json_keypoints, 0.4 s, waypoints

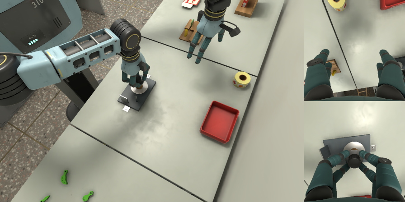R 396 139 72, 0 0 -100, -15 99 0, 21, tips 19 -18 131, 19 18 131, -19 18 131, -19 -19 131. L 524 373 142, 0 0 -100, 0 -100 0, 112, tips 19 66 131, 19 -66 131, -19 -66 131, -19 66 131. Base. Camera 740 -75 658, -36 28 -89, 72 69 -8
{"right": {"points": [395.6, 138.9, 191.8, 398.9, 119.2, 71.7, 392.9, 159.3, 71.8], "thumb": [19.1, -18.3, 130.8], "index": [18.6, 18.4, 130.8], "middle": [-18.6, 17.7, 131.0], "ring": [-18.6, -18.6, 130.7]}, "left": {"points": [524.7, 373.0, 262.5, 524.5, 307.1, 142.5, 524.4, 438.8, 142.4], "thumb": [18.5, 66.1, 131.0], "index": [18.6, -66.1, 131.0], "middle": [-18.6, -66.1, 131.0], "ring": [-18.6, 66.1, 131.0]}, "base": [0.0, 0.0, 0.000]}

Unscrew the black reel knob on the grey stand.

{"right": {"points": [396.2, 138.9, 191.0, 403.1, 131.0, 71.0, 388.9, 147.4, 71.1], "thumb": [18.1, -14.3, 129.9], "index": [18.6, 12.7, 129.9], "middle": [-18.6, 11.8, 129.2], "ring": [-18.6, -13.0, 129.8]}, "left": {"points": [524.6, 372.9, 262.4, 524.5, 307.1, 142.4, 524.4, 438.8, 142.5]}, "base": [-0.2, 0.1, 0.000]}
